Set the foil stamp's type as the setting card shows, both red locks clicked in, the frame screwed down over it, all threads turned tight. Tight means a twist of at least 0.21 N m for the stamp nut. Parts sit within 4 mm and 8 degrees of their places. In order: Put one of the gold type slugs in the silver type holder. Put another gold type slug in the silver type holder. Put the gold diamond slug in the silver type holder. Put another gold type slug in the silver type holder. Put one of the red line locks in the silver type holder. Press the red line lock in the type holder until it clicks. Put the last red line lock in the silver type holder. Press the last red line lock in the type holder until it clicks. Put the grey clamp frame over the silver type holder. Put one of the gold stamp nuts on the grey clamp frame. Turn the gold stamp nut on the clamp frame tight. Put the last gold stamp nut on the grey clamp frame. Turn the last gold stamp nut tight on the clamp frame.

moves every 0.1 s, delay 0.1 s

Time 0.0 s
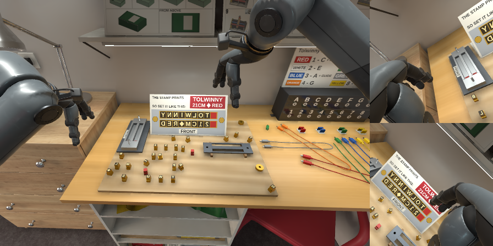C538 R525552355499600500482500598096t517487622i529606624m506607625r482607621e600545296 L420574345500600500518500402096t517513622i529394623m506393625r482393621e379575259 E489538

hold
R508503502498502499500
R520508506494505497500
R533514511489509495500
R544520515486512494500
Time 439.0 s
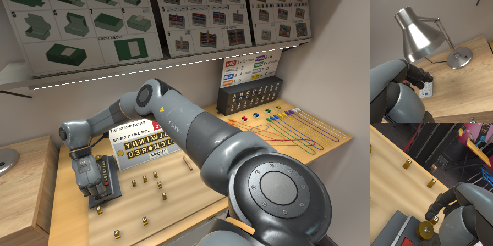C538 R420636333497600500552501415021t517520624i526572625m506544575r487540566e481548335 L362544269500600500577500436096t517513622i529394623m506393625r482393621e381550179 E449538

R501499498501444499500
R502499498501444499500
R503499499501443499500
R503500501501443499500e494480492
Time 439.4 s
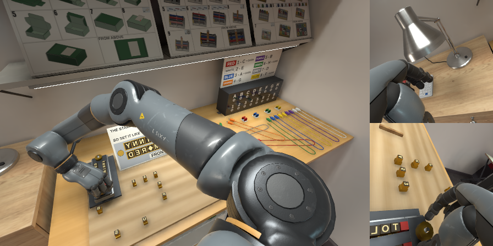C538 R421636332498600499598502482021t517520624i526572625m506544575r487540566e470544326 L362544269500600500577500436096t517513622i529394623m506393625r482393621e381550180 E449538

R502500501501444499500e502479498
R501499501501444500500
R501499501501443500500
R501499501501444499500
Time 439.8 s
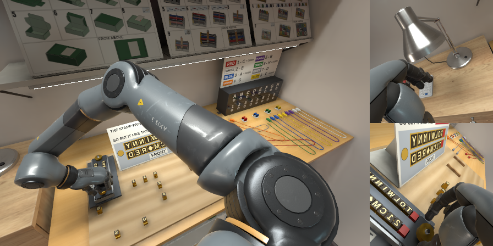C538 R421636333499600499578502563021t517520624i526572625m506544575r487540566e470535324 L362544269500600500577500436096t517513622i529394623m506393625r482393621e381550180 E449538

R501499501501445499500
R501500502500445500500e522478511
R500500502500444500500
R500501501500445500500e533490521
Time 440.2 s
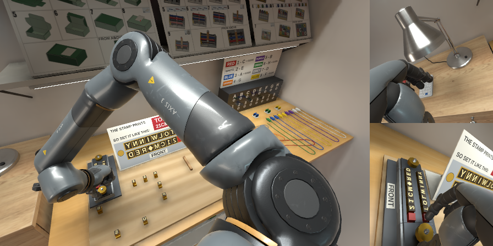C538 R422636334500600499504501600021t517520624i526572625m506544575r487540566e477523327 L362544269500600500577500436096t517513622i529394623m506393625r482393621e381550180 E449538

R500502500500450500500e536498524
R500503501500457500500e534503521
R500502501500474500500
hold
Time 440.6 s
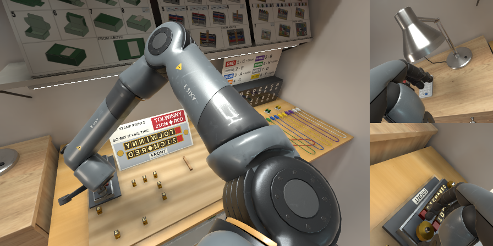C538 R421636334501600500438500578021t517520624i526572625m506544575r487540566e490521335 L362544269500600500577500436096t517513622i529394623m506393625r482393621e381550179 E449538

hold
hold
Rt500503500i500497500
Rt500506500i500495500
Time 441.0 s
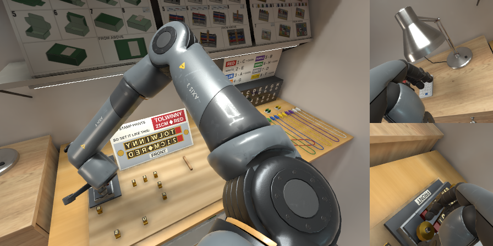C538 R422636334500600500436500577021t517521624i526572625m506544575r487540566e492521336 L362544269500600500577500436096t517513622i529394623m506393625r482393621e381550180 E449538

hold
Rt500505500i500495500
Rt500499500i500495500
Rt500501500i500499500
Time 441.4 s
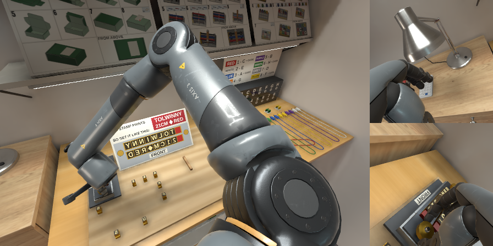C538 R421636334500600500436500577013t517525624i525567625m506544575r487540566e492521336 L362544269500600500577500436096t517513622i529394623m506393625r482393621e381550180 E449538

Rt501506499i500496499
Rt501512497i499491497m500500497r500500497
Rt501515496i499488496
Rm500500497r500500497e496495496
Ri499487496m500500497r500500497e491490491
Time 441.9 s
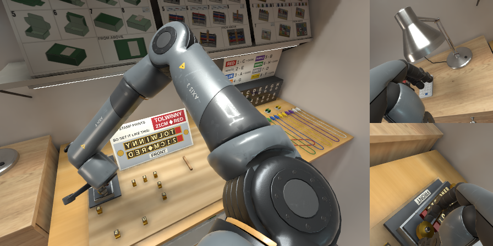C538 R421636334500600500436500577011t517527623i525565625m506544572r487541564e492521336 L362544269500600500577500436096t517513622i529394623m506393625r482393621e381550180 E449538

R500500501500502500500t502513497m500500497r500500497e488489489
R500500500500517500500m500500497r500500497e485496490
R501500500500535500500m500500497r500500497
R501500499500547500500
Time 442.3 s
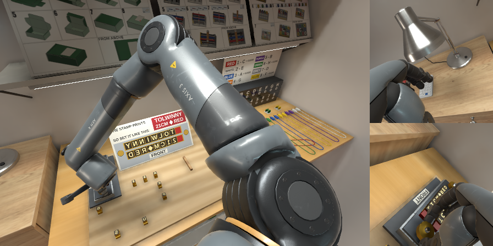C538 R421637334500600499445500583011t515527623i525564624m506544569r487541561e487518332 L362544269500600500577500436096t517513622i529394623m506393625r482393621e381550180 E449538

R501500498500553500500t505514497m500500497r500501498
R500500498500555500500e476521490
R499500498500556500500
R499500498500556500500i499489497m500501498r500501499
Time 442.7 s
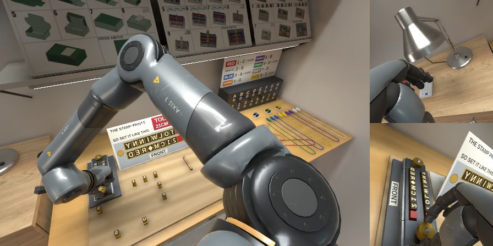C538 R422637333500600499518501598010t515527623i525564624m506544566r487541558e477526328 L362544269500600500577500436096t517513622i529394623m506393625r482393621e381550180 E449538

R499500498500556500500
R498500499500556500500
R498500499500556500500
R498500499500556501500
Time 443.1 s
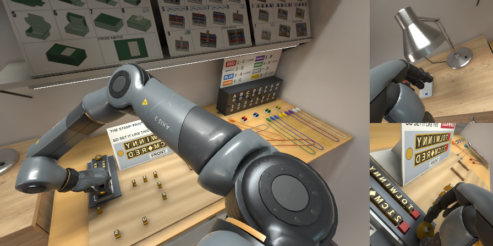C538 R421637332500600499586501551010t515528623i525565625m506545564r487542557e471539326 L362544269500600500577500436096t517513622i529394623m506393625r482393621e381550180 E449538

R498501500499556501500
R498501500499556501500
R498501501500555501500
R498501501500555501500e519511516
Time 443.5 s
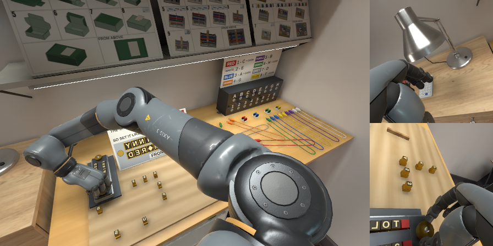C538 R420637332499600499595501469010t516528623i525565625m506545564r487542557e472551328 L362544269500600500577500436096t517513622i529394623m506393625r482393621e381550180 E449538

R499501502500556501500
R499501502500556501500
R500501502499555501500
R500501502499555501500
